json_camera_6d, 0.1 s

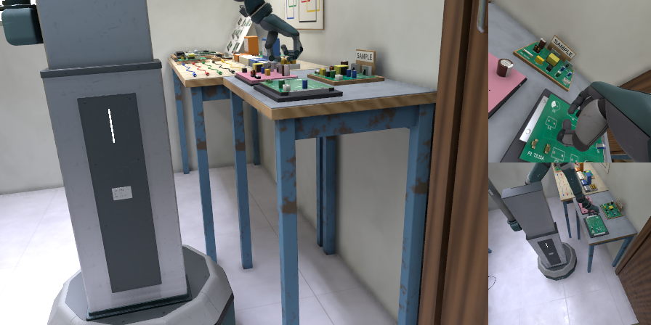R 115 -280 1214, 6 95 31, 100 -6 0, 7, tips 17 30 106, 18 59 107, 6 44 73. Base. Camera 993, -6 -95 -31
{"arm": {"position": [0.115, -0.280, 1.214], "rotation": [-0.014, -0.311, 0.950, 0.998, -0.061, -0.005], "gripper": 0.007, "thumb": [0.017, 0.030, 0.106], "index": [0.018, 0.059, 0.107], "middle": [0.006, 0.044, 0.073]}, "base": [0.000, 0.000, 0.000]}

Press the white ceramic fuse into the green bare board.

{"arm": {"position": [0.116, -0.279, 1.213], "rotation": [-0.012, -0.310, 0.951, 0.998, -0.060, -0.006], "gripper": 0.005, "thumb": [0.017, 0.032, 0.106], "index": [0.018, 0.059, 0.107], "middle": [0.006, 0.044, 0.075]}, "base": [0.038, 0.000, 0.000]}
